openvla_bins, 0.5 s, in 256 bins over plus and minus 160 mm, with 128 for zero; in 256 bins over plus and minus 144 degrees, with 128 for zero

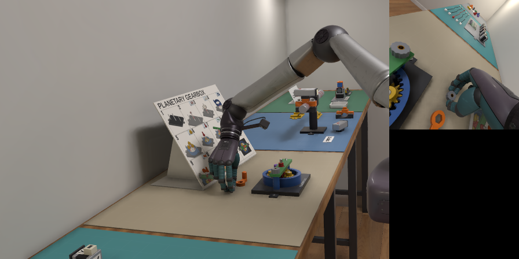R 105 165 1426, 8 98 20, -42 21 -88, 20, tips 15 26 124, 24 62 125, 6 61 125, -10 41 66, -21 39 60. Camera 467, -8 -98 -20

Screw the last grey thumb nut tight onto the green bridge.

128 126 128 128 128 128 7 129 137 126 128 127 127 128 122 127 128 128 125 129 128 126
